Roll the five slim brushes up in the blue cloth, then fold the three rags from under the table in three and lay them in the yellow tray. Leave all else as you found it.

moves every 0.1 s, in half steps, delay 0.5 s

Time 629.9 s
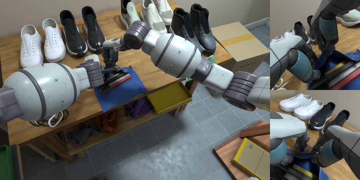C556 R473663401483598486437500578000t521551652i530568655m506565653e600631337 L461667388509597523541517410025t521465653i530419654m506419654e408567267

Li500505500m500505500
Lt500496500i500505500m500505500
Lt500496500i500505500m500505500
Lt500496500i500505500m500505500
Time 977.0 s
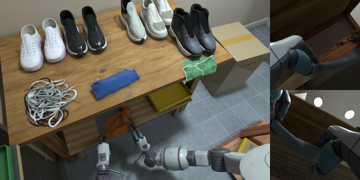C556 R499785367446490584505400492051t522524653i530595655m506596655e622758308 L456775342485564575512577437000t522450654i530430655m506434655e491745175

R502498499t501509498i500489498m500493498
R501498498498500499500t500505499i500490498m500494499
R501498498495500497500t500504499i500490498m500494499
R503498497t500502500m500495500
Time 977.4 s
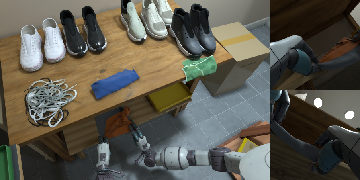C556 R499784367446491584505400492042t522529653i530591655m506592655e623758308 L456775342485564575512577437000t522450654i530430655m506434655e491745175

R504500499497500497500t499499501i500494499
Rt499496501i500496500
Rt499496501
Rt499496501i500497500m500498500
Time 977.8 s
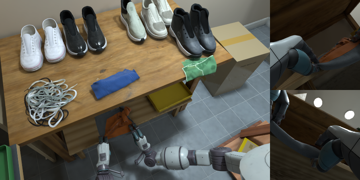C556 R499783367446491584505400493022t523543650i530584654m506586653e624758309 L456775342485564576512577437000t522450654i530430655m506434655e491745175

Rt500496501i499498500
R500504500
Rt500496501i499500500m501500500
Rt500494501i500502500m500502500
